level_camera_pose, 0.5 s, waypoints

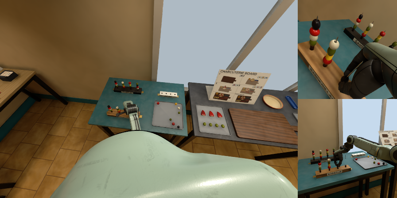R -198 856 446, -14 99 -4, -27 0 96, 8, tips 21 37 149, 21 75 150, 9 54 76, -14 51 67. Base. Camera 927, 0 83 56, 100 0 0
R451714361486599496473500596008t500500500i500500500m500500500r500500500 B500500500

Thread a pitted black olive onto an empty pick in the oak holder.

R451707361486599496473500596018t499493500i499507500m500499504r500499506
